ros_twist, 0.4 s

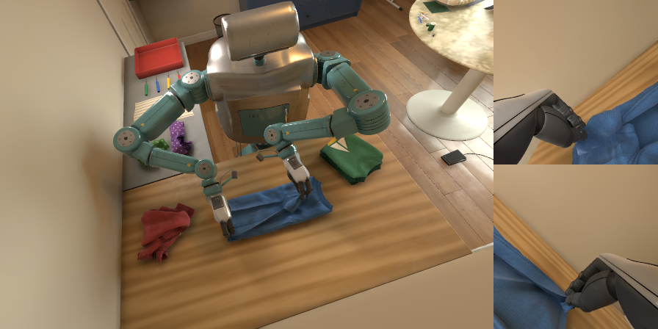R 603 -169 43, 45 9 -89, 87 18 46, 0, tips 13 39 125, 21 48 125, 3 48 126. L 511 89 72, 39 18 -90, -82 -38 -43, 0, tips 16 -39 125, 22 -51 126, 4 -46 125. Base. Camera 859 -45 818, -55 -5 -83, 8 99 -12

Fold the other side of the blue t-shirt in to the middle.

right_twist: {linear: {x: -0.029, y: -0.006, z: -0.027}, angular: {x: 0.02, y: -0.16, z: 0.00}}
right_gripper: {position: 0.000}
right_thumb: {thumb_x: 0.000, thumb_y: 0.000, thumb_z: 0.000}
right_index: {index_x: 0.000, index_y: 0.000, index_z: 0.000}
right_middle: {middle_x: 0.000, middle_y: 0.000, middle_z: 0.000}
left_twist: {linear: {x: -0.054, y: -0.013, z: -0.076}, angular: {x: 0.09, y: -0.18, z: 0.20}}
left_gripper: {position: 0.000}
left_thumb: {thumb_x: 0.000, thumb_y: 0.000, thumb_z: 0.000}
left_index: {index_x: 0.000, index_y: 0.000, index_z: 0.000}
left_middle: {middle_x: 0.000, middle_y: 0.000, middle_z: 0.000}
cmd_vel: {linear: {x: 0.000, y: 0.000}, angular: {z: 0.000}}
